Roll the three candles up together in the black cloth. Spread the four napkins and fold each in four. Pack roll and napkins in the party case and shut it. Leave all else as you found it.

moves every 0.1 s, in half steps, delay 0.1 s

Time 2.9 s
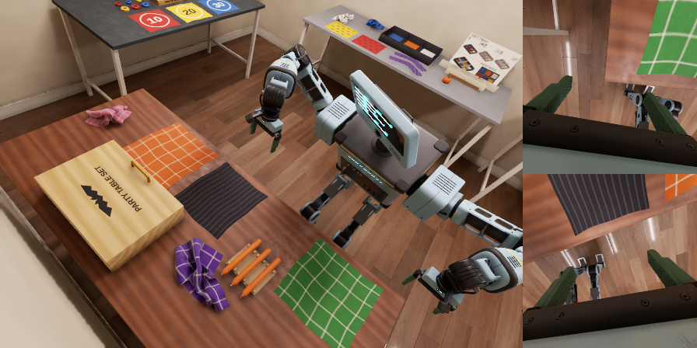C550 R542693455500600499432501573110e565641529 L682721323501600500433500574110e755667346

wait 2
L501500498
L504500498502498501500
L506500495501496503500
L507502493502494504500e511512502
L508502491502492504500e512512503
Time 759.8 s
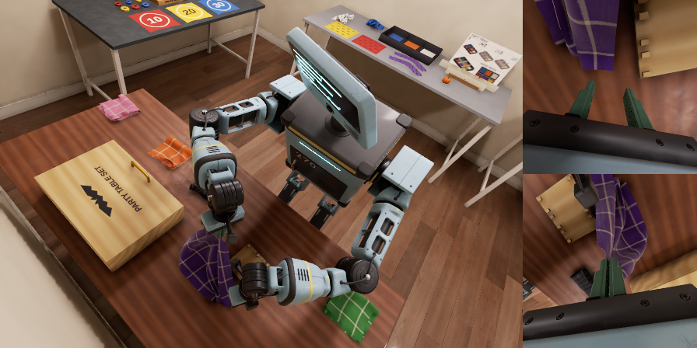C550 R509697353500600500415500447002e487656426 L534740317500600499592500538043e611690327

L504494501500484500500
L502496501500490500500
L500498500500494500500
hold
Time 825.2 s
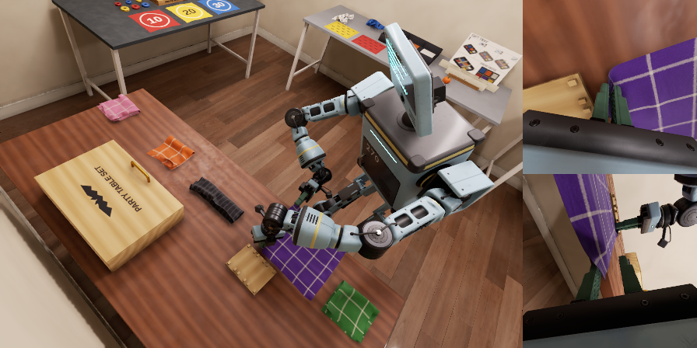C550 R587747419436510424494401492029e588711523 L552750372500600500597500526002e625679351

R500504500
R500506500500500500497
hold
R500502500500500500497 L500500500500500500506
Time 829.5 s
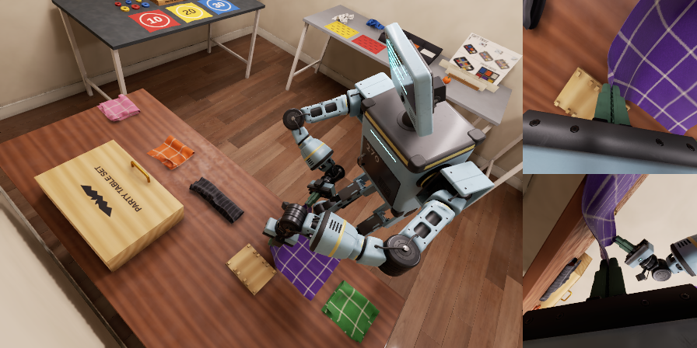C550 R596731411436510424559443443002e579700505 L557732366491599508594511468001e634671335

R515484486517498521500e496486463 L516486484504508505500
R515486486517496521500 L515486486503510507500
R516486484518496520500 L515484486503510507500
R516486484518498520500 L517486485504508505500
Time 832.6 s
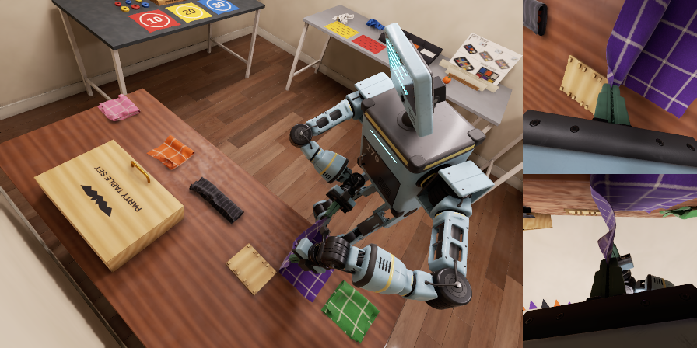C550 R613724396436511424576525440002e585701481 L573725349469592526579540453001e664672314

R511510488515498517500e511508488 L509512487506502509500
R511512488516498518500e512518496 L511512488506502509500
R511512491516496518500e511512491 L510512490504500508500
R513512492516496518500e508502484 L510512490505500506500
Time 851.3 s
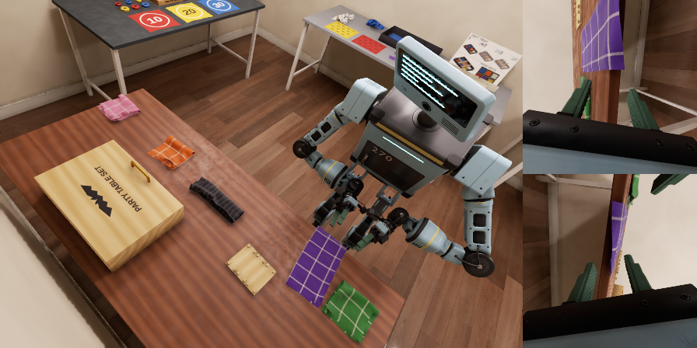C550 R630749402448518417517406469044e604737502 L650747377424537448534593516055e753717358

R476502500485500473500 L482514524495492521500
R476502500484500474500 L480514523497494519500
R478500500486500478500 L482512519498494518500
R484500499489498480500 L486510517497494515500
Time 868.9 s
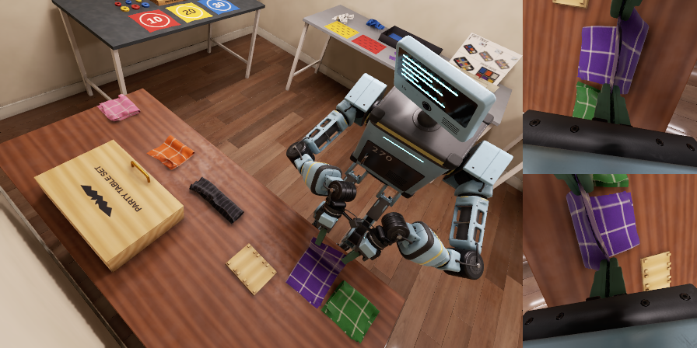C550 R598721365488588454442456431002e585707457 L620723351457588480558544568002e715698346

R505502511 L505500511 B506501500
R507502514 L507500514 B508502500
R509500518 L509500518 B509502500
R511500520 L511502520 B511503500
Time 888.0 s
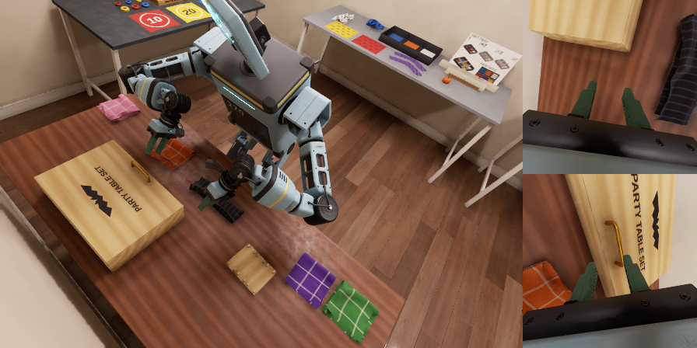C550 R438707435463582457447443438040e405683512 L493711385454587486559542569040e589692381

hold
hold
hold
hold
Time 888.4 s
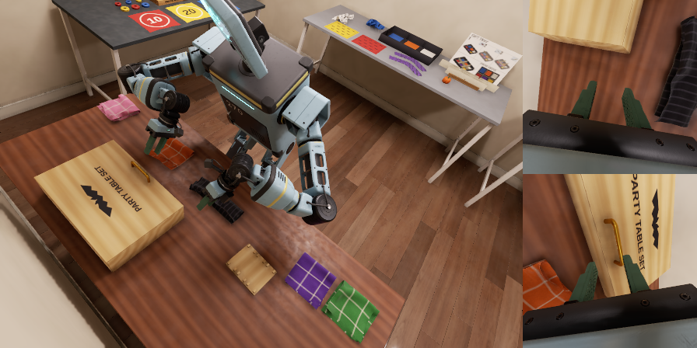C550 R438707436463582457447443438040e405683512 L493711385454587486559542569040e589692381

R498502499499500502487
R497504498495500504500
R496508495491500506500
R495510494489500509500
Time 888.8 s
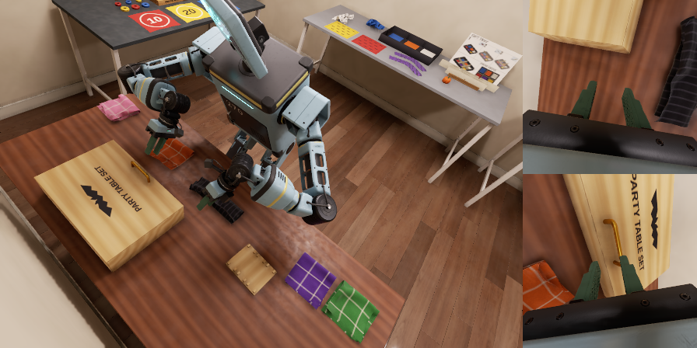C550 R438707435462581455447441439027e405683512 L493711385454587486559542569040e589692381

R493512493485500514500
R491516492482498516500
R491516492480498515500
R490516490480500515500
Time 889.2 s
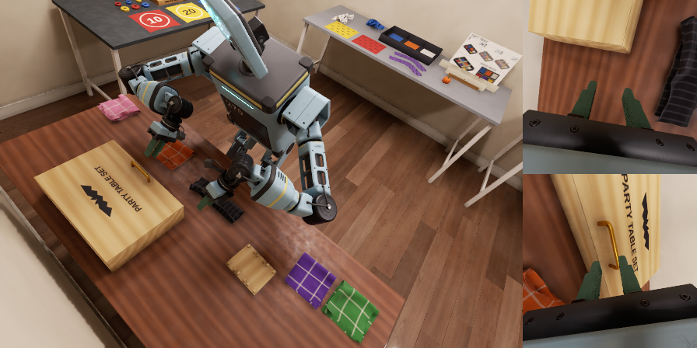C550 R436711433454570446455428447027e405687515 L493711385454587486559542569040e589692381

R491516489482500516500
R492518490482498516500
R491516492482498516500
R491516492480500515500
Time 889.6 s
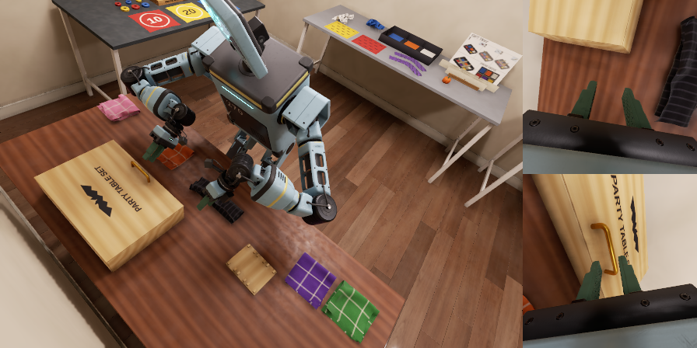C550 R434714431446555436464417458027e406691518 L493711385454587486559542569040e589692381

R491514492480500515500
R493514493482500516500e503514507
R493512493485500514500
R495510494488500511500
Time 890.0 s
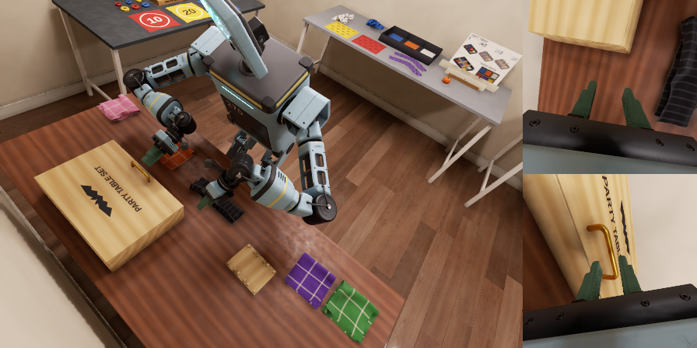C550 R432717429440539430475408470027e407694519 L493711385454587486559542569040e589692381

R496508495490498508500
R497506498494500505500
R498504499498500503500
hold
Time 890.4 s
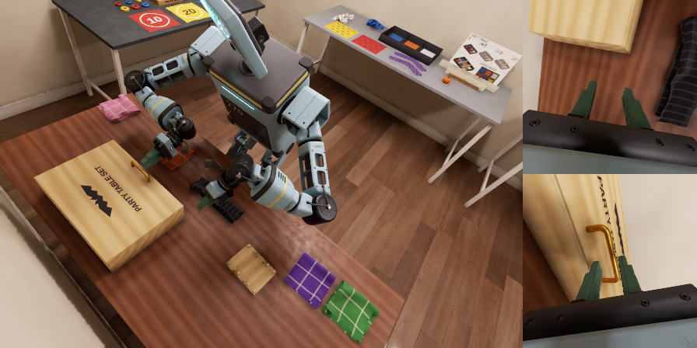C550 R431719429439532428480405476027e407696520 L493711385454587486559542569040e589692381

hold
hold
R500500500500500500495
R498500499
R497500498
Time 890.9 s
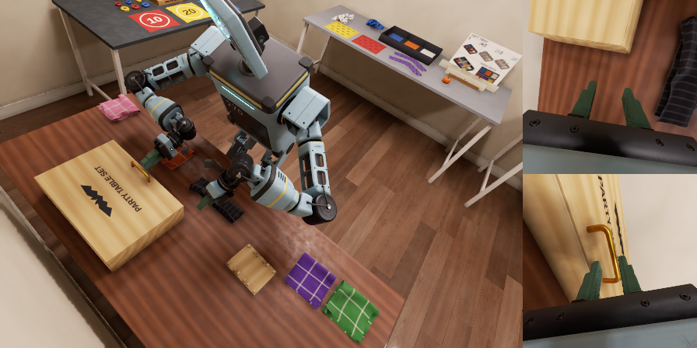C550 R431719428439531427480405476022e407696520 L493711385454587486559542569040e589692381

R496502495
R495502494
R495502494
R493502493
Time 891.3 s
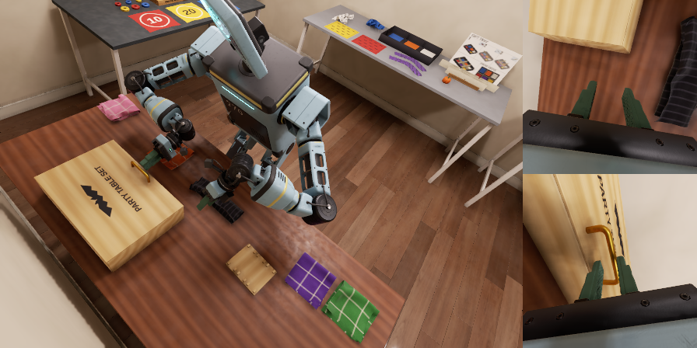C550 R430719427439531427480405476022e407696520 L493711385454587486559542569040e589692381

R493504493
R494504491498500499500
R494504491
R493504493
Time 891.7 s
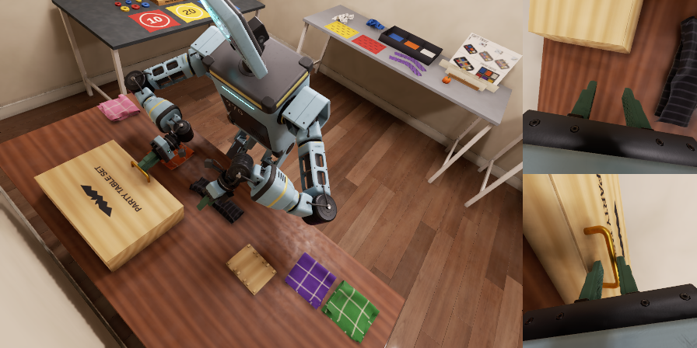C550 R429720426439531427480405477022e407696520 L493711385454587486559542569040e589692381

R493504493
R493504493
R495502494
R493502493
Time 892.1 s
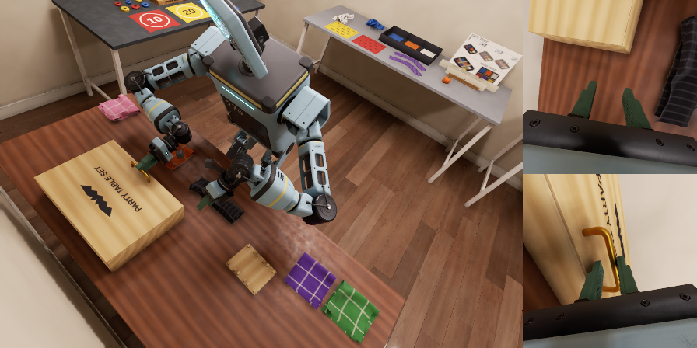C550 R427721424439531427480405477022e407696520 L493711385454587486559542569040e589692381

R494504491
R496504492
R495502494
R495502497
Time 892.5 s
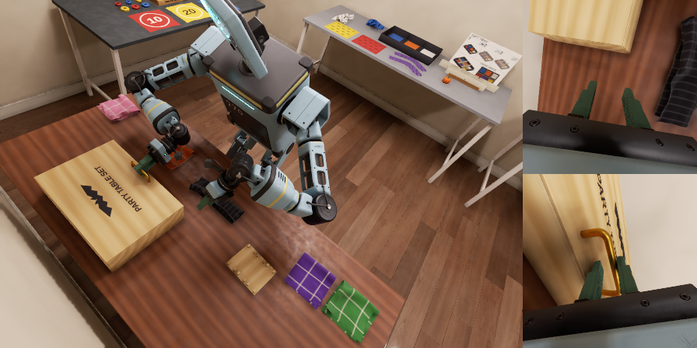C550 R426721422439531427480405477022e407696519 L493711385454587486559542569040e589692381

R497502498
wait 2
R497500498500500500495
R498498496
R498496496
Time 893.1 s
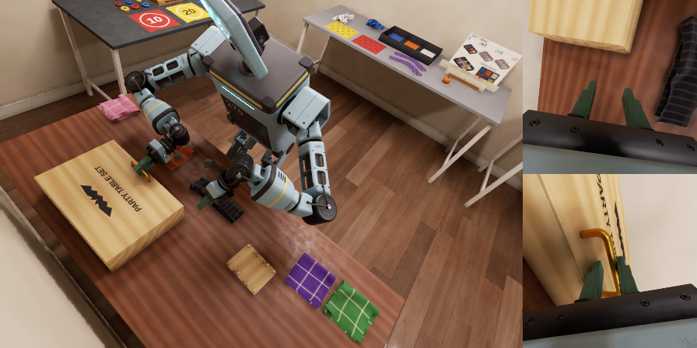C550 R425721422439531427480405477018e407696519 L493711385454587486559542569040e589692381

R498498499500500500495
R498496499
R498498499500500500496e499492494
hold
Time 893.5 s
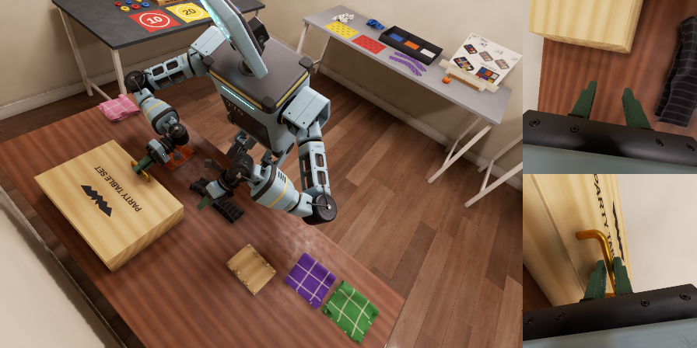C550 R425721421439531427480405477013e407696519 L493711385454587486559542569040e589692381

R500500500500500500497
hold
R500500500502500501500
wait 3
R498498499
R498494499503500499500
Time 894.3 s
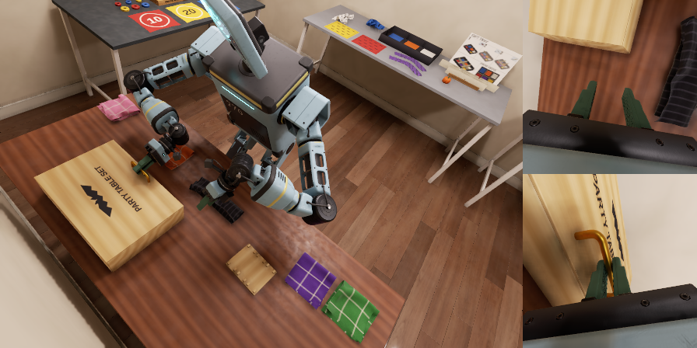C550 R425720421439531427480405477010e407695519 L493711385454587486559542569040e589692381

R498490499
R498488499
R498488499503500502500
R498486496504500501500
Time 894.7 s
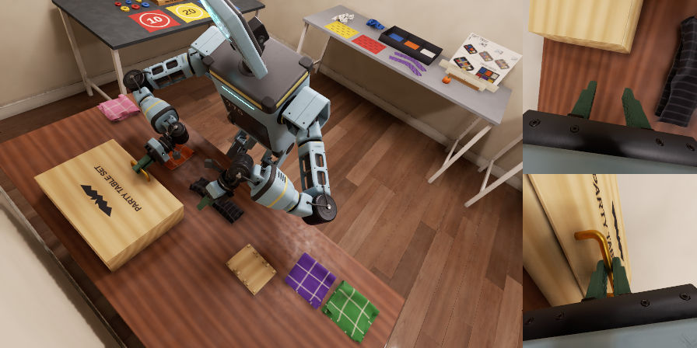C550 R425719421439532428479405476010e407694518 L493711385454587486559542569040e589692381

R498488496
R498488496500498500505
R498488496500498500500
R498488496503500499500
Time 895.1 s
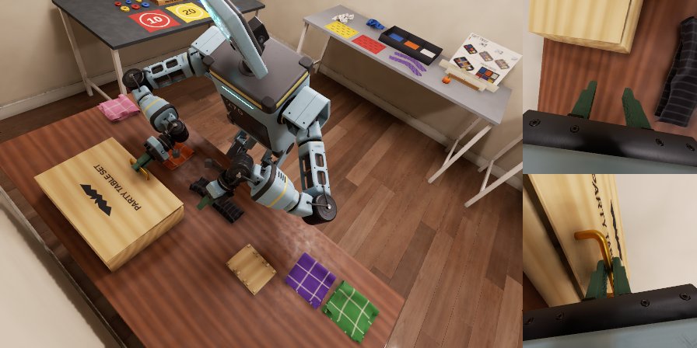C550 R425716421439533428478406475010e406692518 L493711385454587486559542569040e589692381

R498488496
R498488496
R498492496
R499496497500498500500
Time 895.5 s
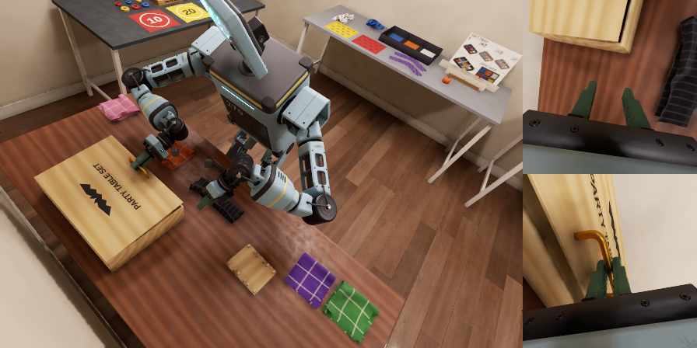C550 R424714421439535429477406474010e406691517 L493711385454587486559542569040e589692381

hold
hold
R498498499502498501510 L498500499497502501506
R498494496502498501505 L495498497494502501500
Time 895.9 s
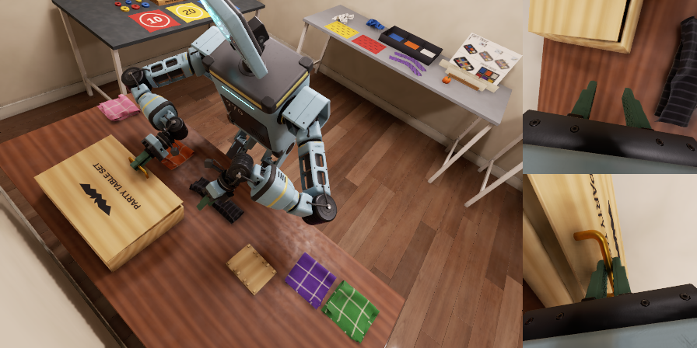C550 R424713420439535429477406473010e406691517 L493711385454587486559542569040e589692381

R498490496 L493498493492504502500
R498486496501500498500 L491496492487508501500
R498484496 L488496489484510502500
R496480495503500499500 L486494488482510502500
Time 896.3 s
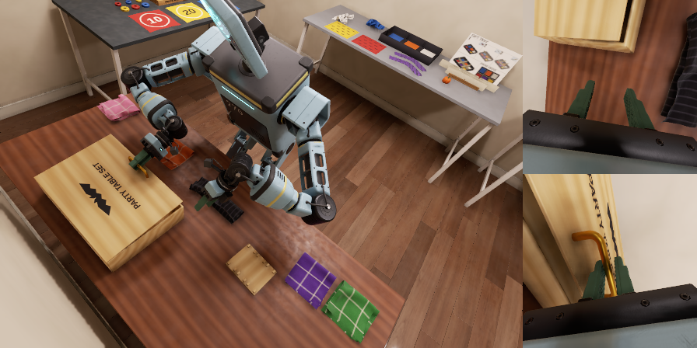C550 R424711420440536429477407472016e405689517 L491710384452586481561548562046e588691381

R496480495 L486494488480510501500
R495480494501500498500 L486494488479510503500
R495480494502498497500 L485494487481512504500
R495478494 L485494487481512504500
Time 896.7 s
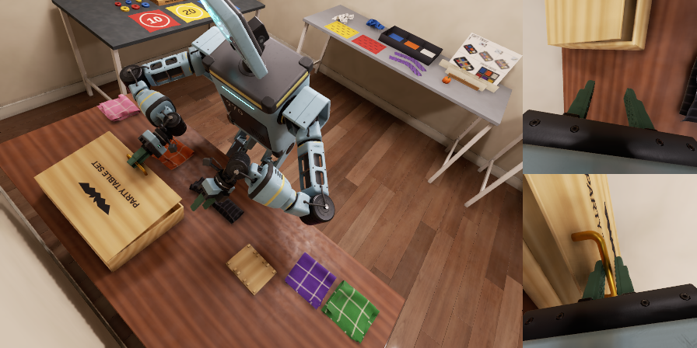C550 R423708419440538429476407471016e405687516 L489709381450582473565556552046e587691381

R495480494503500499500e496480495 L486494485480510501500
R495482494504500498500 L485494487480510501500
R495482494 L485494487481510504500
R495482494502500497500 L486496488481510504500
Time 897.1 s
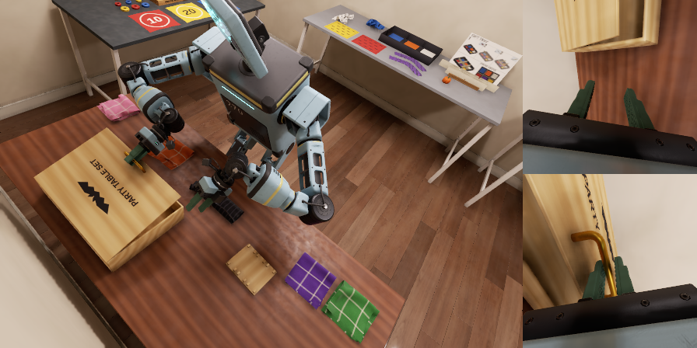C550 R422703418441541430474409468016e404683515 L485708378445576465568565535046e586691381

R493482493 L486494488480512501500
R493480493503500499500 L486494488480512501500
R493480493503500499500 L485494487481510504500
R496482492504500498500 L485494487481510504500
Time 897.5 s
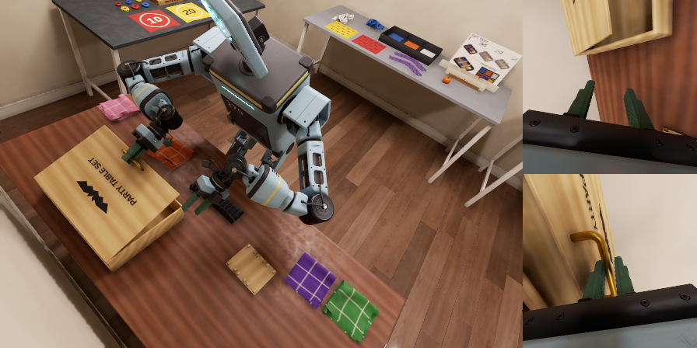C550 R421699416442543431473410467016e404680514 L482706375441570459569570519046e586691381

R496484492502500497500 L486496488482512502500
R494480491502500497500 L486494488480512501500
R494480491 L486494485479510503500
R494482491503500499500 L485494487481510504500
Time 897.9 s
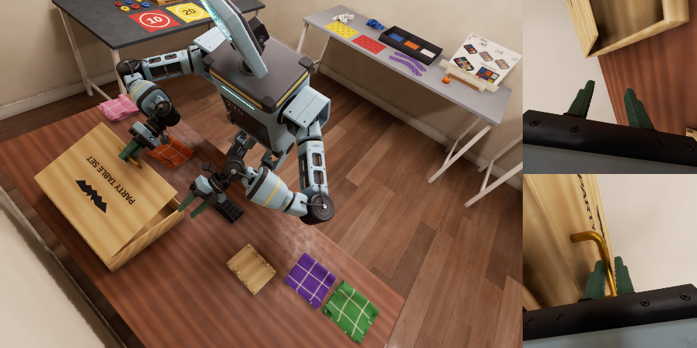C550 R419695415443546432471411465016e404678513 L478705373436562455569572503046e586691381

R493484493503500499500 L486496488482510502500
R491482492502500497500 L486494488482512502500
R491482492502500497500 L485494487479512503500
R491484492 L485494487479510503500
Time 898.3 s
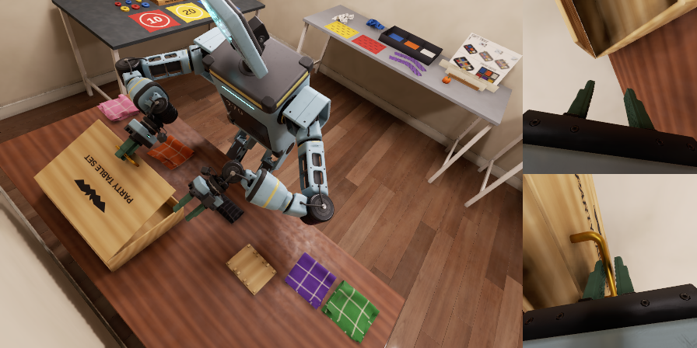C550 R418692413444548432470412463016e403676512 L476704370432555452567573489046e587691381

R492484490503500499500 L486494488482510502500
R492482490504502498500 L486494488481512504500
R492482490 L486494485481512504500
R492484490501500498500 L485496487482510502500
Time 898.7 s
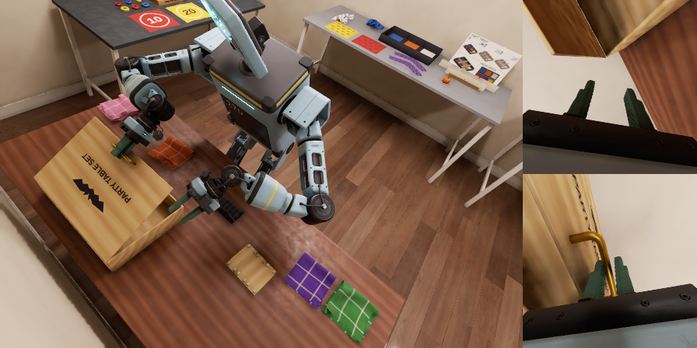C550 R416688411444550434468414461016e404673510 L472703367426545450564571470046e588691381

R492484490502498497500 L486494488480510501500
R492486490 L488494489482510502500
R495490494 L491496492489506502500
hold
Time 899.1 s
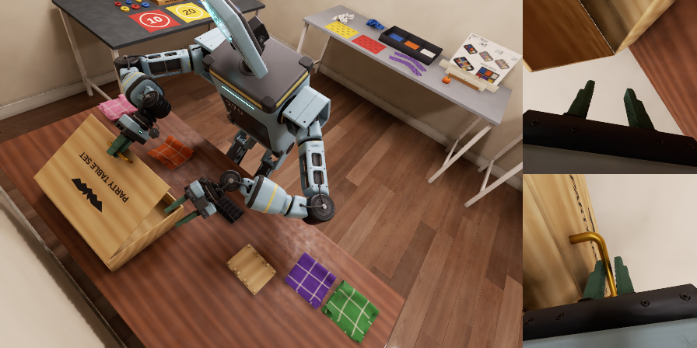C550 R415685409445552434467415460015e404672509 L469702365422538450561567457046e588691381

hold
hold
R496494495503502499500 L495498494492504502500
R491486492504502498500e500482493 L488494489482510502500
